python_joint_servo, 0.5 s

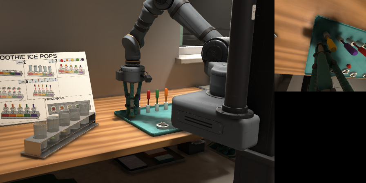R joints 40 -51 44 102 -10 40 -47, 557 -26 31, -1 0 -100, 74 -67 -1, 18. Torso joints 699. Base. Camera -497 865 445, 73 -64 -23, -65 -76 2
arm.servo_j([0.694, -0.885, 0.762, 1.781, -0.173, 0.701, -0.827])
arm.gripper.move(0.018)
torso.move(0.699)
base.move(0.000, 0.000, 0.000)

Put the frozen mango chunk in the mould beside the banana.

arm.servo_j([0.556, -0.878, 0.609, 1.701, -0.253, 0.975, -0.772])
arm.gripper.move(0.014)
